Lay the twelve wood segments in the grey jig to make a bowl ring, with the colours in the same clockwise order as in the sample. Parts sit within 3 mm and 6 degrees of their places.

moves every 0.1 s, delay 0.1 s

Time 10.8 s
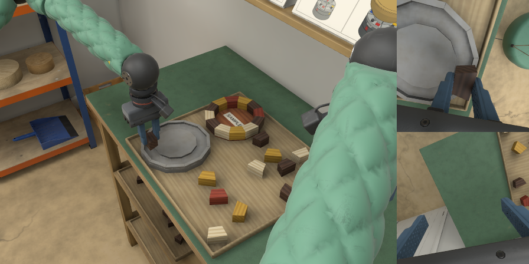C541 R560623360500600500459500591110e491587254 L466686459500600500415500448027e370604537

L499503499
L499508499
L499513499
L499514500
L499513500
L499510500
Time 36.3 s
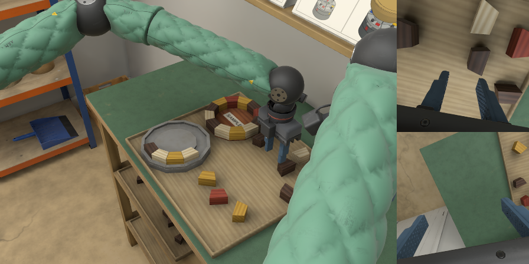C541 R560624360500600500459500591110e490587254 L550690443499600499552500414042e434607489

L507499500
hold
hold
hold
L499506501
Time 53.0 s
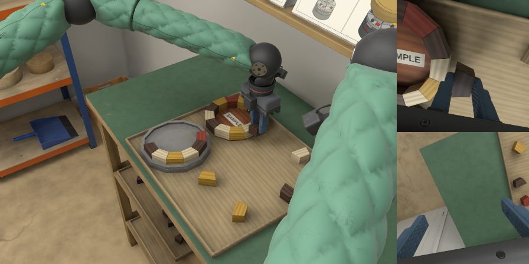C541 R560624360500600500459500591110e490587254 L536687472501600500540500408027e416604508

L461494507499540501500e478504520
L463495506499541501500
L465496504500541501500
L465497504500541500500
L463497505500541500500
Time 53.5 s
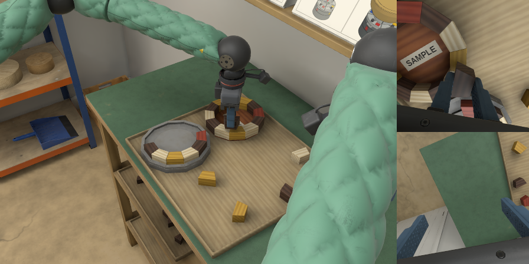C541 R560624360500600500459500591110e490587254 L520685475500600500475500403027e404604518

L461499507500541500500e477508517
L459501506499541500500e475508517
L462503506499535501500
L470503505500524501500
L481502503500514500500
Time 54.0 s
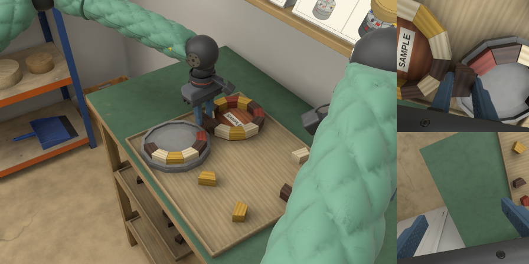C541 R560623360500600500459500591110e490587254 L501686478500600500420500441027e388606530

L492500501500506500500
L497499500
hold
hold
L498501500
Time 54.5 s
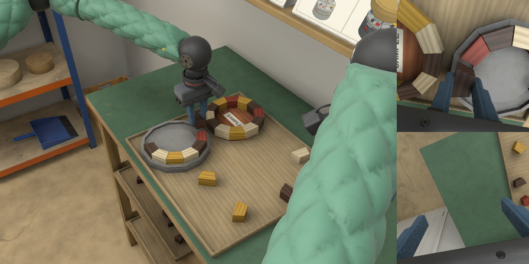C541 R560624360500600500459500591110e491587254 L498687479500600500415500448027e384607532

L498505500
L498511499
L499514498
L499513498
L499509499
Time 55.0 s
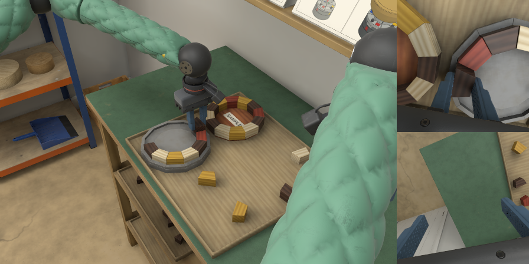C541 R560624360500600500459500591110e491587254 L497692478500600500415500448027e385609532

L498507499
L498506500
hold
L499500500
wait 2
L499500500499499500515
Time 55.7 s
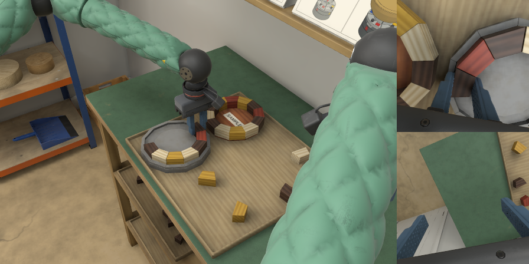C541 R560623360500600500459500591110e491587254 L497695478500600500415500447027e386611532

hold
L499500500500500500500
hold
hold
hold
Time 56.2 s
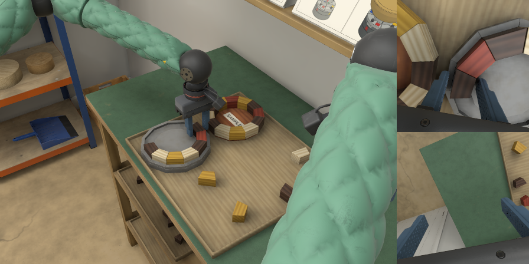C541 R560624360500600500459500591110e491587254 L497696478500600500415500447042e386611532

L498492500
L499483500e504495497
L502477493500494500500e509490493
L507478479500484500500e519490488
L512483464500473500500e529490482
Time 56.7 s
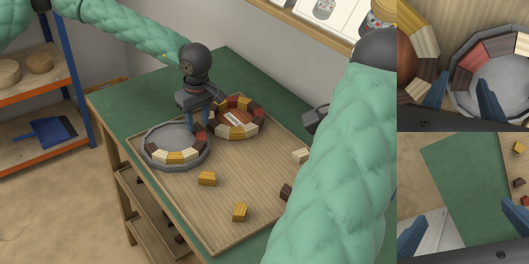C541 R560623360500600500459500591110e490587254 L499688474500600500421500439042e387607530

L517492454500463500500e539491476
L518500451500457500500e541492473
L517501452500454500500
L515501455500454500500
L514501457500455500500
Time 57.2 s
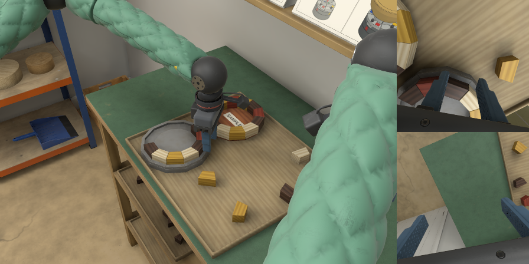C541 R560624360500600500459500591110e491587254 L507687452499600500476500403042e401601520

L515501457500454499500e536493469
L516501457500453499500e536492466
L516500456500454500500e536493464
L516501456500455500500e535495463
L517500452500454500500
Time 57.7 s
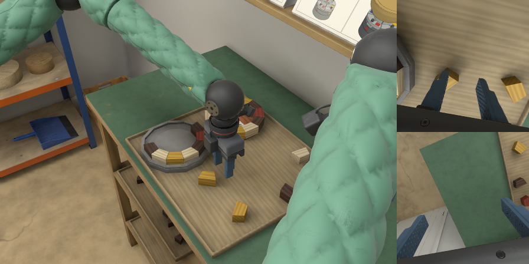C541 R560624359500600500459500591110e490587254 L516689427500600500561500421042e419594500

L517501450500456499500
L516501454500463500500
L512500465500474500500
L507499478500485500500
L502498492500494499500
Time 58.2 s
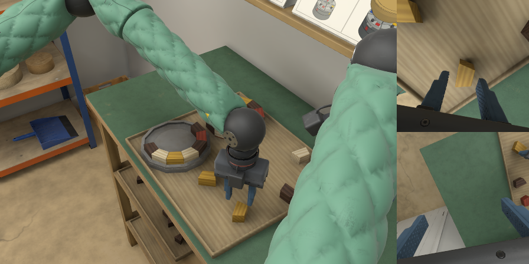C541 R560624359500600500459500591110e491587255 L523690406499600500594501466042e431590483

L499498500
hold
hold
L499506500
L499513501
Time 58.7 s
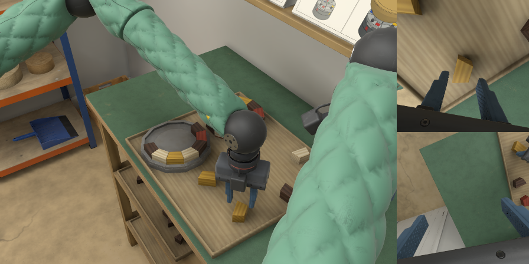C541 R560623360500600500459500591110e491587254 L523690406500600500595500467042e431590483

L499518501
L499517501
L498514501
L498508501
L498503500
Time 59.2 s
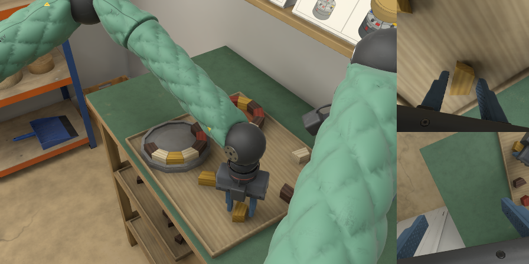C541 R560624360500600500459500591110e490587254 L523699406500600500595500467042e433595483

hold
hold
hold
L499499501500500500460
L499499501500500500460
L499498500500500500465
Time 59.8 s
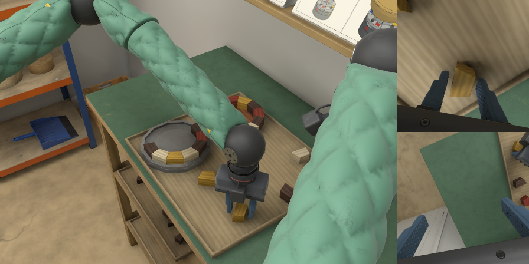C541 R560624360500600500459500591110e491587254 L523699406500600500595500467036e433595483

hold
L499493500
L498485501
L497476504500502500500
L495469509500505500500e494492504
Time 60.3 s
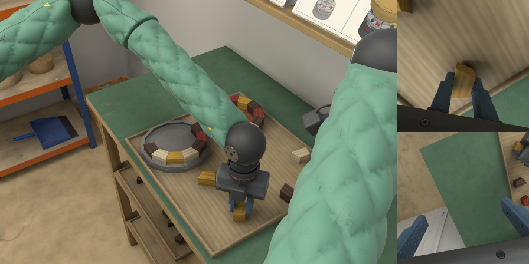C541 R560624360500600500459500591110e490587254 L523697406500600500595500467027e433594483

L489472522500511500500e487495515
L481480539500520500500e479502529
L475490553499529500500e472511541
L473493560499536500500
L472496560500540500500
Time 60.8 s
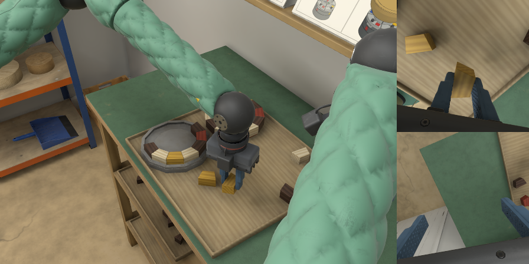C541 R560623360500600500459500591110e491586255 L517686420500600500582500443027e422590496

L473495557500541500500
L474496556500543500500e466517535
L473498557500543500500
L473500557501542500500
L473501559501541500500
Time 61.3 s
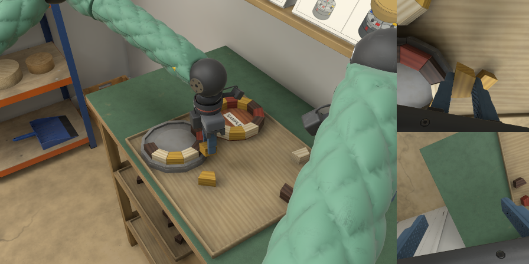C541 R560624359500600500459500591110e490587254 L504685451500600499522499402027e401596518

L473502560500539500500e462519528
L474502556500533500500e465516523
L477501548500526500500e472513517
L484501533500517501500
L491499519500509500500
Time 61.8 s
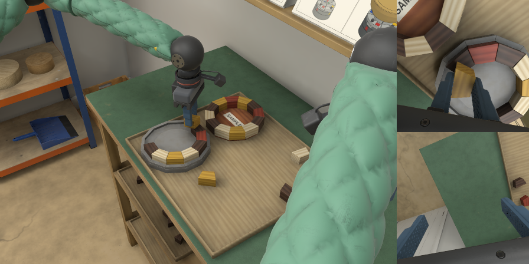C541 R560623360500600500459500591110e490587254 L491687482500600499457500410027e377604534

L496499507501503500500
hold
hold
hold
hold
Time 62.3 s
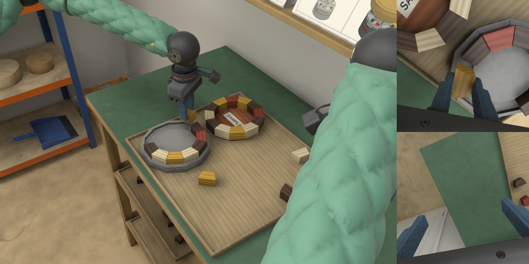C541 R560624360500600500459500591110e491587254 L490687485500600500453500412027e376605535

L499502500
L499506499
L500511498
L500513498
L500512498
L499510499
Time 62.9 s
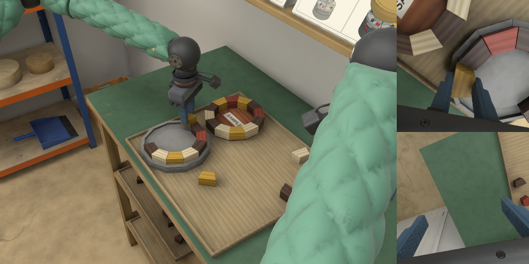C541 R560623360500600500459500591110e491587254 L490691485500600500453500412027e377607535

L499508499
L499506500
L499503500
hold
L498499500500501500500
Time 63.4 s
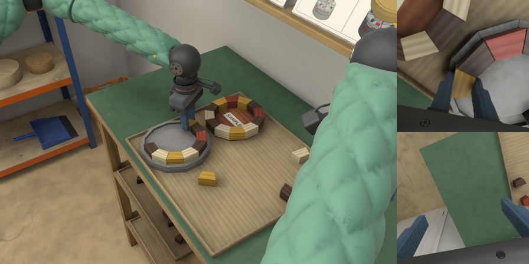C541 R560623360500600500459500591110e491587254 L491695484500600500453500412027e378609535

hold
hold
L499499500500500500515
hold
hold
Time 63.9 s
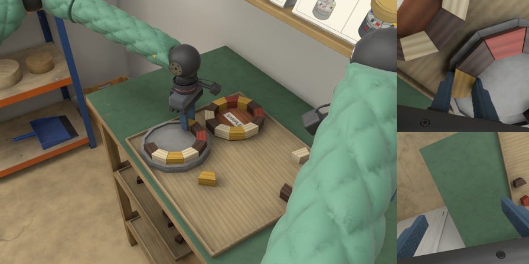C541 R560624360500600500459500591110e491587254 L491695484500600500452500412031e378609535

hold
L499497500
L499489500
L501480498500499500500e507495496
L511476493500496500500e518491490
L524478485500492500500e531491484
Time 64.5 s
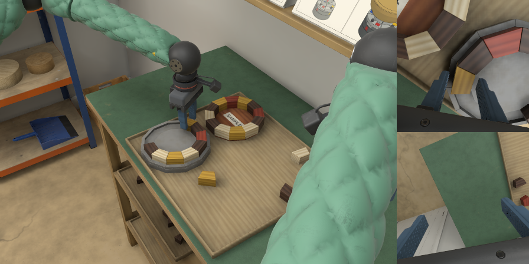C541 R560623360500600500459500591110e491587254 L491692484500600500453500412042e378607535

L541488476500487500500e548496476
L553496469500482500500e560500468
L558501466500478500500e564504463
L559501465500476499500e565504458
L559500466500475499500
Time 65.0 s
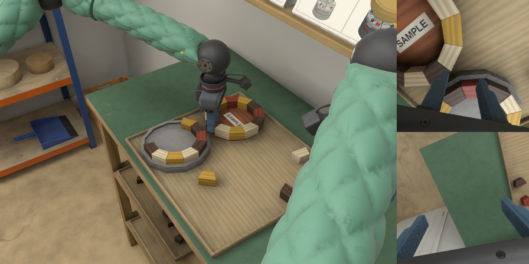C541 R560624360500600500459500591110e491587254 L515687470499600500481500402042e404603518

L558501466500474499500
L558501466500473499500
L558501467501474499500
L558501467501475499500
L557502467500476499500
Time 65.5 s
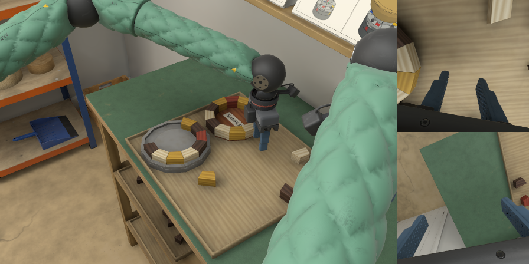C541 R560624360500600500459500591110e490587254 L546688451499600500527500404042e431607493

L556501468500479499500
L552501471500482499500
L540499476501487499500
L526499484501492499500
L511498494500496499500
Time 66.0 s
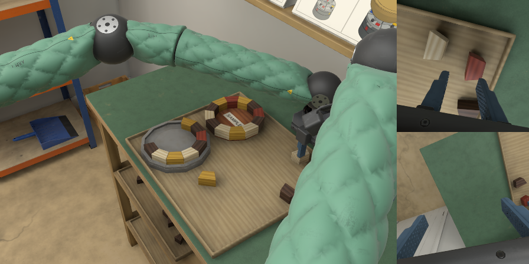C541 R560624360500600500459500591110e490587254 L570690437499600500554500416042e447615468

hold
L498498502
hold
L499500500
L499506501
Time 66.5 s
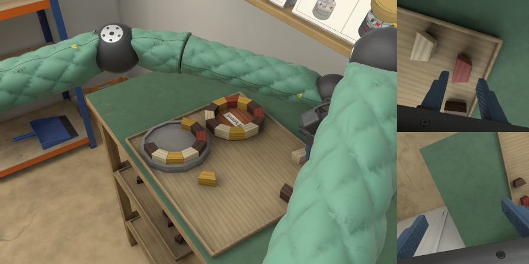C541 R560623360500600500459500591110e490586254 L573690435500600499557500418042e449617464

L499513501
L498517501
L498517501
L498513501
L498509501
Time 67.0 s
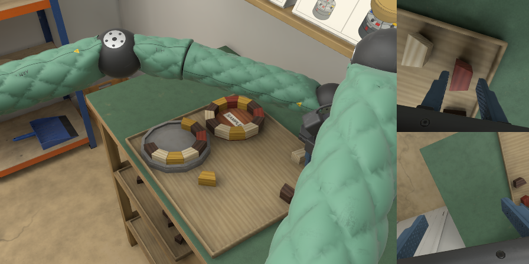C541 R560624360500600500459500591110e490586254 L573697435500600500557500418042e450621464

hold
L498500500
L498498500
hold
L498498501500500500460
L498498501500500500460
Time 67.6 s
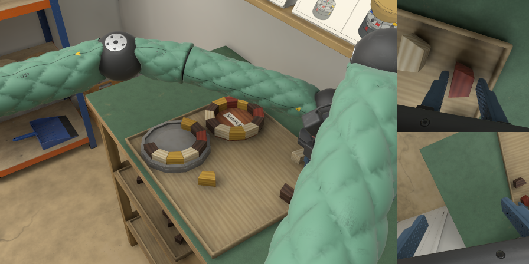C541 R560624360500600500459500591110e490586254 L573699435500600500557500418042e450622464

L498498500500500500460
L498498500500500499469
L498497500
L498488501e507503485
L497479501e506499486
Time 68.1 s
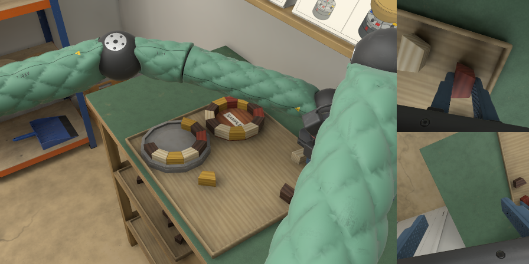C541 R560624360500600500459500591110e490586254 L573699435500600500557500418027e450621464

L491470504501501500500
L481470509500502500500
L465476519500504500500
L449487527500507501500
L440494533499509501500
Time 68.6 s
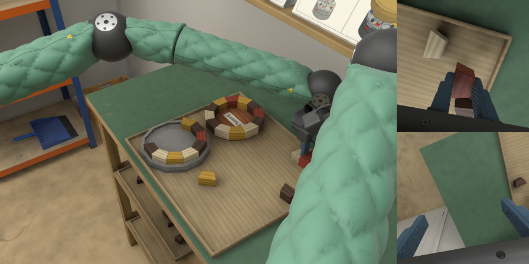C541 R560624360500600500459500591110e490586254 L566687439501600500555500416027e444611473

L439495533499511500500
L438496532499511501500
L439496531500512501500e461494542
L439497531500512501500e458495540
L439496531500513501500e457498538
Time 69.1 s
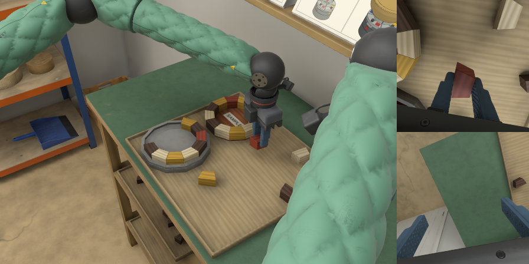C541 R560623360500600500459500591110e490587254 L536685456501600500538500407027e420602503

L438498533500513501500e454502538
L438499534500512501500e452503536
L438501533499511501500e452506533
L438502533500511501500e449508532
L440503531500510501500e450509528
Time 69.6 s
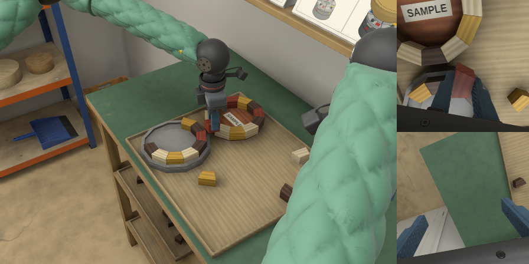C541 R560624360500600500459500591110e490587254 L506685473500600500517500401027e393599525

L444503529500509500500e453510524
L456502523500506500500e462509518
L470501516500504501500e479507510
L485500508
hold
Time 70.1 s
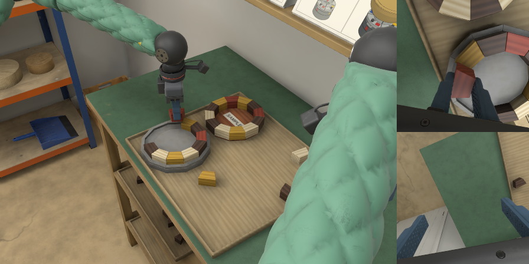C541 R559623360500600500459500591110e490587254 L482686486501600500504500400027e369602537

hold
hold
L498502500
L498506500
L500511499
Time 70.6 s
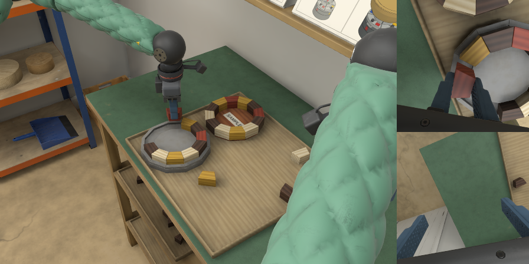C541 R560624360500600500459500591110e491587254 L481687487500600500503500400027e368602537

L501514499
L501514499
L500510499
L499507499
L499505499
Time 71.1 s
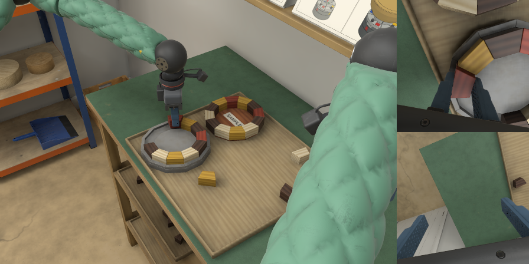C541 R560624360500600500459500591110e491587254 L481694487500600500503500400027e370605538

L499503499
hold
hold
L499500500500500500515
hold
hold
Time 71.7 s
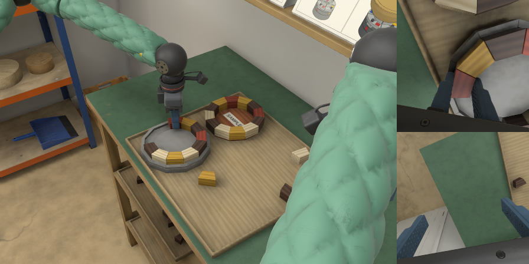C541 R560623360500600500459500591110e491587254 L481695487499600500503500400027e370606538

hold
hold
hold
L498494500
L499486500
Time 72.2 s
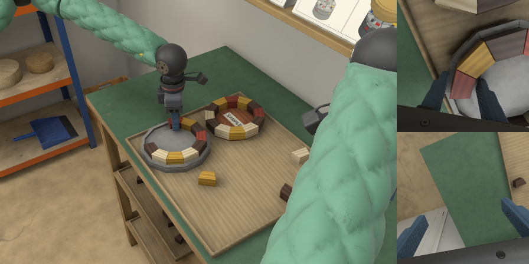C541 R560623360500600500459500591110e491587254 L481695487500600500503500400042e370606538

L501479495e506493496
L504477488500501499500e512491493
L510481475500503500500e524492489
L518491460500505500500e538495484
L523498449500506500500e548496479
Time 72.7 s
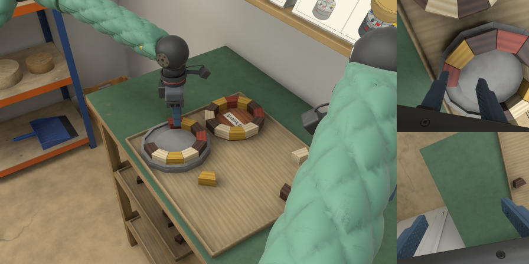C541 R559623360500600500459500591110e490587254 L486687477500600500499500400042e376600534

L524502445500507500500e551499476
L525502444500507500500e552501474
L524503444500507500500e552503472
L523502447499507499500e548503472
L521502449499506499500
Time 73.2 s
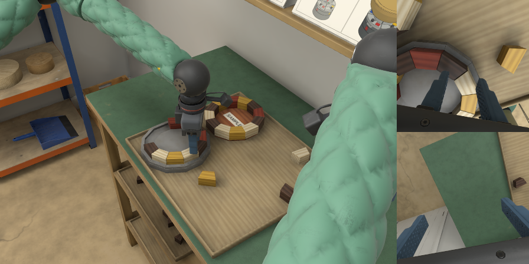C541 R560624360500600500459500591110e491587254 L497688451499600501488501401042e395599523

L518502457500505500500
L513501469500503500500
L506500484
L501499494
hold
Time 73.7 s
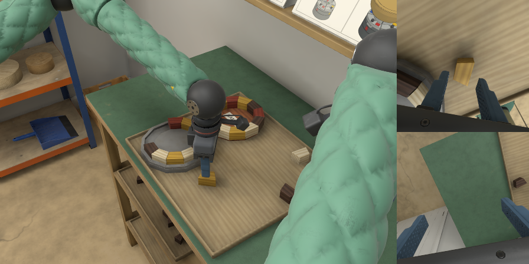C541 R560624360500600500459500591110e491587254 L504690434499600500483500402042e410599512

hold
hold
L499506500
L499513501
L499518501
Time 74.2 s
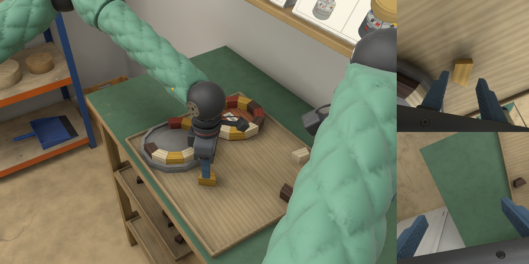C541 R560623359500600500459500591110e490587254 L504692434500600500482500402042e410599512

L499517501
L498514501
L498509500
Le506504496
hold
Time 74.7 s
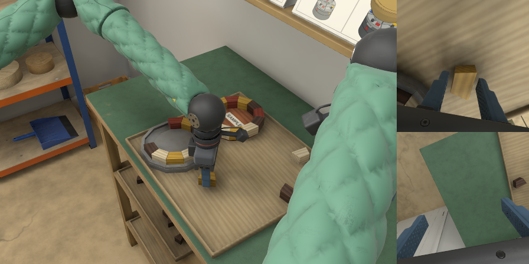C541 R560624360500600500459500591110e490587254 L504699434500600500483500402042e412603512

hold
hold
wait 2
L499499501500500500460
L499499501500500500460
L498499500500500500460
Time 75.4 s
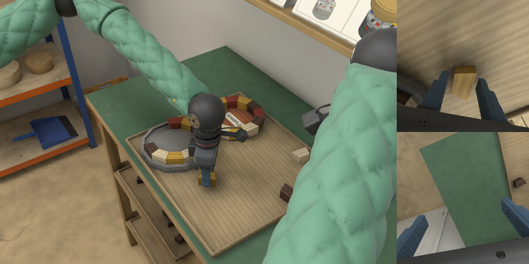C541 R560624360500600500459500591110e491587254 L504699434500600500482500402042e412603512

L498499500500500499460
hold
hold
L499494500
L499485500
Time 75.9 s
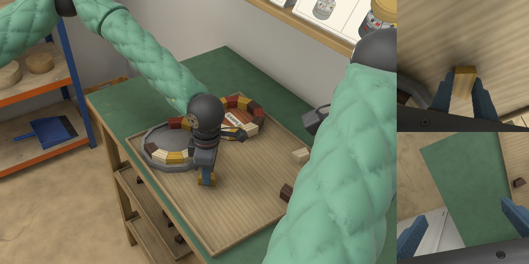C541 R560624360500600500459500591110e491587254 L504699434500600500483500402027e412603512

L497474503500505500500
L494464507500512500500
L488465515500523500500
L482476524500533500500e480502516
L478490530499540501500e477510520
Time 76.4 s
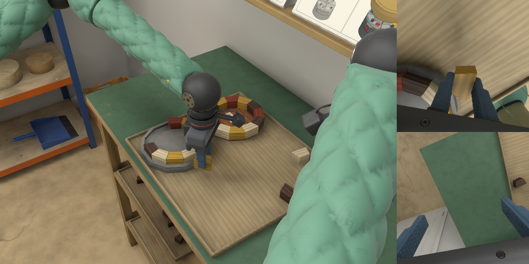C541 R560623360500600500459500591110e491587254 L501686438500600500460501408027e406599515

L478497531500542501500e478515520
L479500530500542500500e478516519
L480500528500542500500e479514517
L479500527500543500500e479514516
L479500526500543500500e480515515
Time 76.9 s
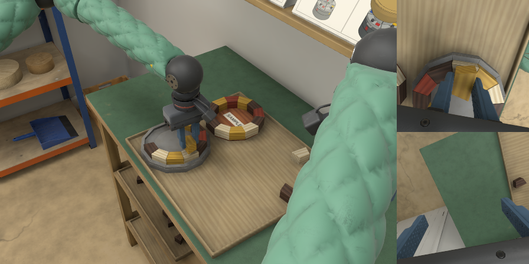C541 R560624360500600500459500591110e490587254 L490685455500600500406500467027e389604528

L480500527500543500500e478514515
L480500527500543500500e478514514
L480500527500542500500e478514513
L479501529500543500500e477512512
L478501531500543500500
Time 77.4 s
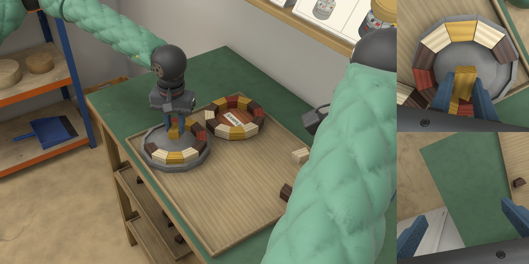C541 R560624360500600500459500591110e491587254 L482685468500600500406500535027e378608535

L476500533500543500500
L476500531500538500500
L481500525500528500500
L488500515501516501500
L495499506501507501500
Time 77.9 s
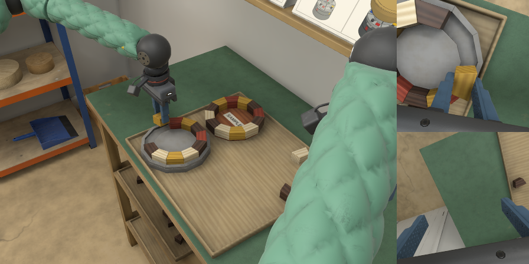C541 R559623360500600500459500591110e491587254 L471686483500600500446500584027e360615543

hold
hold
hold
hold
L498502500e505500499
L498506500
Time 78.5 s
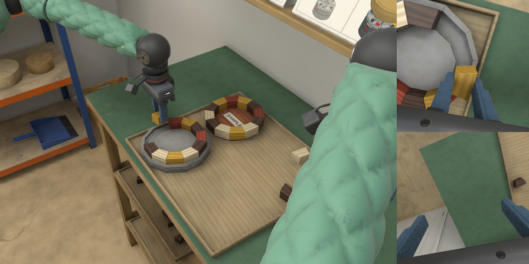C541 R560623360500600500459500591110e491587254 L471686484500600500447500585027e360614543

L500511500
L502513499
L501513499
L500510499
L499508500500500499500
